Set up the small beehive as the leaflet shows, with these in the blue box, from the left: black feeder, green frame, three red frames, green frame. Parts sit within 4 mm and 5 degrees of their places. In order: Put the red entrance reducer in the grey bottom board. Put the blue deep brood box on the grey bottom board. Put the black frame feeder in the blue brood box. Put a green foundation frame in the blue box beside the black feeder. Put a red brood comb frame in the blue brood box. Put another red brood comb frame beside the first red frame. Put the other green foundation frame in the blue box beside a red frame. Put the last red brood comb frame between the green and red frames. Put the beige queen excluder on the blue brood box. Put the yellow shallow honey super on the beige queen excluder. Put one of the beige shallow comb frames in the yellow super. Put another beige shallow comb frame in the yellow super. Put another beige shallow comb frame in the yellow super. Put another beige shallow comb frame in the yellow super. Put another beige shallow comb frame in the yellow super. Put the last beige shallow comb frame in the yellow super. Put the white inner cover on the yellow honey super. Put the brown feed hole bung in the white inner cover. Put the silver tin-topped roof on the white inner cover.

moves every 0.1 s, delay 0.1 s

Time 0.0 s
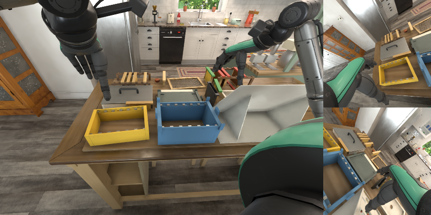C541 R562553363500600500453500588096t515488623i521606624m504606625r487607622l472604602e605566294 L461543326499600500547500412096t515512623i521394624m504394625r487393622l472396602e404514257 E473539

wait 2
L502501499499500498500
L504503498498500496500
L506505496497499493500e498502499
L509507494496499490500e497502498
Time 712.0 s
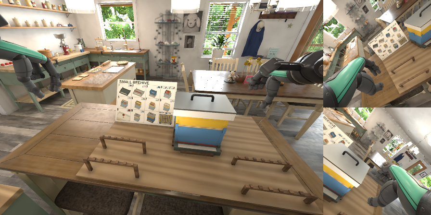C532 R581546349510595530506469595070t515504624i521589626m504589625r487589622l473588610e624544250 L418536335499600500484500401026t515474624i523433626m506432625r490460566l479461560e378549264 E509532

hold
hold
hold
hold
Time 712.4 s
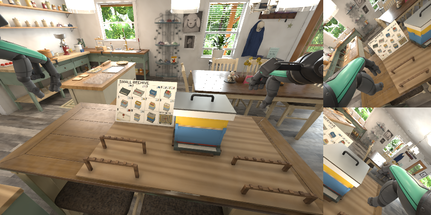C532 R581546349510595530506469595070t515504624i521589626m504589625r487589622l473588610e624544250 L418536335499600500484500401026t515474624i523433626m506432625r490460566l479461560e378549264 E509532

hold
hold
hold
hold
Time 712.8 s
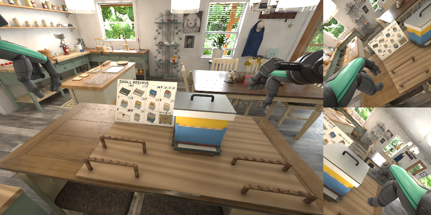C532 R581546349510595530506469595070t515504624i521589626m504589625r487589622l473588610e624544250 L418536335499600500484500401026t515474624i523433626m506432625r490460566l479461560e378549264 E509532

done
